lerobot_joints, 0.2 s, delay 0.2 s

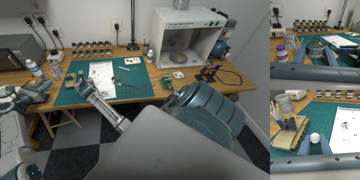R joints 18 -1 95 -26 -48 -155, 738 -301 29, 87 -32 -37, -34 -94 0, 23. L joints 50 -15 38 79 -59 90, 811 -134 95, 34 -94 -4, -94 -34 0, 41. Torso joints 624. Camera 103 -63 582, 41 -52 -75, -79 -61 0
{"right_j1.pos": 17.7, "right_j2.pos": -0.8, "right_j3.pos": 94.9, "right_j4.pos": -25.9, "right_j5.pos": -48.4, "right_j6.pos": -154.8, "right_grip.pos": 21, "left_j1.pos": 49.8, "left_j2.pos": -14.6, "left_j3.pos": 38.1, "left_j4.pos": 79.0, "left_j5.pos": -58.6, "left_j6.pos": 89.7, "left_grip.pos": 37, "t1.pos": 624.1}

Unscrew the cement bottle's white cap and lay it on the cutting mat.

{"right_j1.pos": 17.5, "right_j2.pos": -0.9, "right_j3.pos": 94.0, "right_j4.pos": -26.3, "right_j5.pos": -47.4, "right_j6.pos": -154.2, "right_grip.pos": 16, "left_j1.pos": 49.8, "left_j2.pos": -14.6, "left_j3.pos": 38.1, "left_j4.pos": 79.1, "left_j5.pos": -58.6, "left_j6.pos": 89.7, "left_grip.pos": 28, "t1.pos": 624.1}
